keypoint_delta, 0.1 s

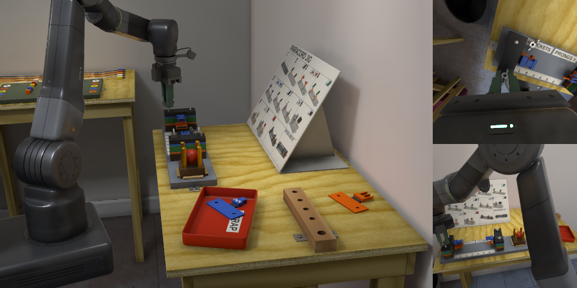R -164 466 1589, 0 100 0, 53 0 -85, 14. Base. Camera 1395, -1 36 93, 100 2 0

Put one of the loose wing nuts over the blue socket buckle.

R500507500507500488492500511 B500500500
